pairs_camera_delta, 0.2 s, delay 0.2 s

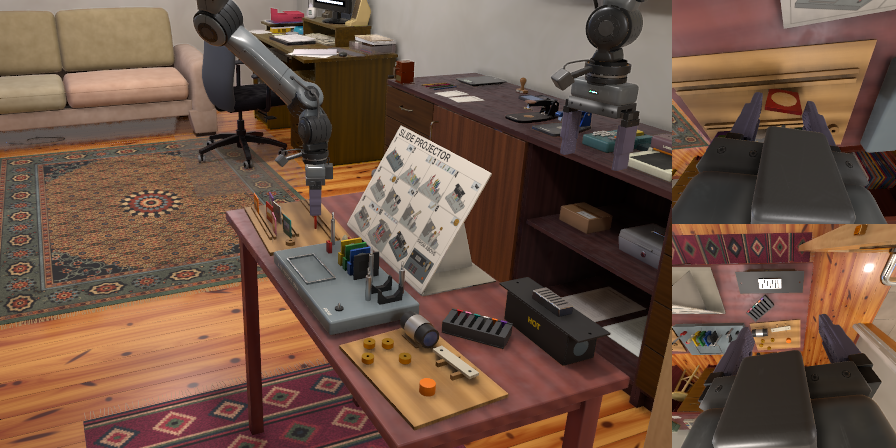R 433 -117 1140, -1 92 39, 54 33 -77, 94. L -55 -47 1791, -1 92 38, 6 38 -92, 59. Base. Camera 718, 1 -92 -39

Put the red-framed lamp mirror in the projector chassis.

R: position x=+0 y=+0 z=+0 | L: position x=+0 y=+8 z=+3 rotation rx=+0.1 ry=+0.0 rz=-0.1 | base forward=+0 left=+0 turn_left=+0.0
